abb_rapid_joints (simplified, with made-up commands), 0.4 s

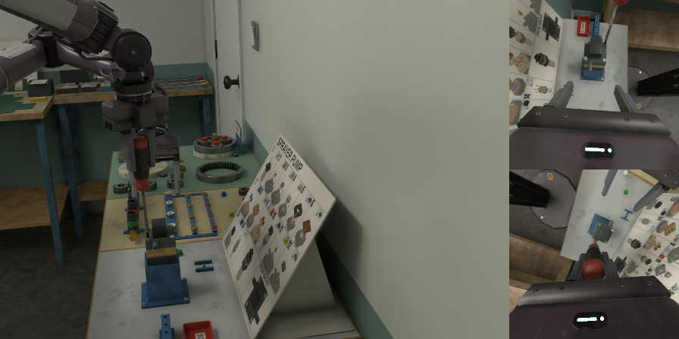R joints 150 -1 -130 98 -39 54 -108, 439 31 297, 0 0 -100, 86 52 0, 29. L joints 117 65 -119 115 -51 29 61, 453 159 187, 3 -57 -82, -100 -6 1, 78. Torso joints 728. Base. Camera 539 -1042 646, 10 94 -33, 99 -11 -3
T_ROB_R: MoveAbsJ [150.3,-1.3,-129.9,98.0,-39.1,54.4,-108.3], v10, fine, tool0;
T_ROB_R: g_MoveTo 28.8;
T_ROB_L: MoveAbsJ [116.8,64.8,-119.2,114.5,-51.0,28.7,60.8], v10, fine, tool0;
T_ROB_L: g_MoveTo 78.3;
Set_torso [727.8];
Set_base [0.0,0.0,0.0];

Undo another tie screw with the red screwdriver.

T_ROB_R: MoveAbsJ [144.8,2.2,-122.1,96.4,-53.4,50.6,-85.9], v80, fine, tool0;
T_ROB_R: g_MoveTo 0.1;
T_ROB_L: MoveAbsJ [116.9,64.8,-119.2,114.7,-51.0,28.6,60.9], v10, fine, tool0;
Set_base [0.0,0.1,0.0];
